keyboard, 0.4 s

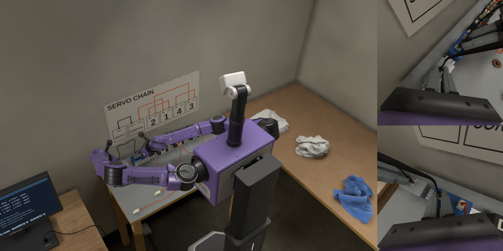R -298 1455 1353, -66 71 26, 37 0 93, 11. L -399 1450 1294, 28 77 57, 90 1 -44, 11. Base. Camera 1550, 0 67 74, 100 0 0

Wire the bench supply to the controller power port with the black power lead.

R> f11 s1 x11 L> f12 x11
